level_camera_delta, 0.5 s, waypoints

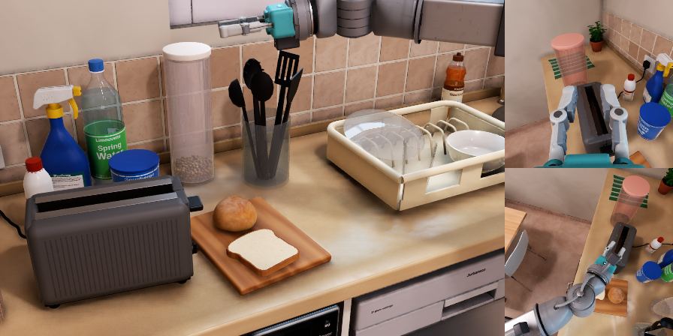R -40 219 877, -99 13 -10, -9 4 99, 23. Camera 667, 0 46 89, 100 0 0

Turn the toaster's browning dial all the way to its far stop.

R502505504505497497500
